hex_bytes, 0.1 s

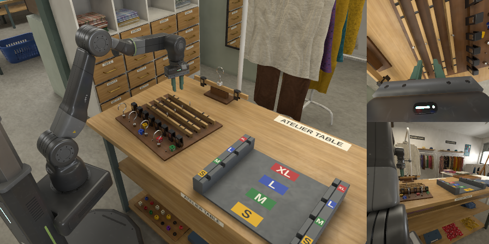R -61 692 1220, -1 100 0, -88 -1 -47, 28. Base. Camera 834, -3 59 80, 100 5 0

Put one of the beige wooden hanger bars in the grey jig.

8597668777FD7F6777BFA800800800
